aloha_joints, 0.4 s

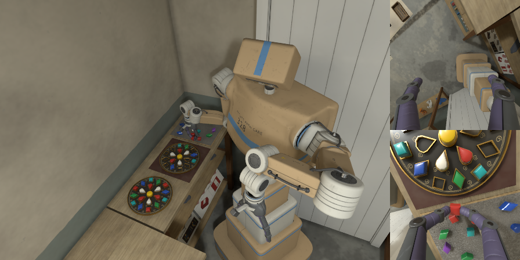R joints -15 3 44 114 40 -109 -5, 125 -512 822, -1 0 -100, 23 -97 0, 16, tips 0 -16 145, 0 16 146. L joints 122 42 -102 126 -84 25 -96, 313 264 1110, 0 0 -100, 0 -100 0, 126, tips 0 75 146, 0 -74 147. Torso joints 584. Base. Camera 662 647 2001, -33 -68 -66, -84 52 -12
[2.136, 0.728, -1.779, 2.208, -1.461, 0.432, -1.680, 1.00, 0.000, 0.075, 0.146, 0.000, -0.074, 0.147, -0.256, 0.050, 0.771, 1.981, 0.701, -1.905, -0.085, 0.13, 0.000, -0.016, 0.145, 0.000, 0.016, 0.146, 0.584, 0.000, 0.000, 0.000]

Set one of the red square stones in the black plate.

[2.136, 0.728, -1.779, 2.208, -1.460, 0.432, -1.680, 1.00, 0.000, 0.075, 0.146, 0.000, -0.074, 0.147, -0.291, 0.041, 0.540, 2.023, 0.730, -1.861, 0.328, 0.01, 0.000, -0.007, 0.142, 0.000, 0.002, 0.140, 0.584, 0.000, 0.000, 0.000]
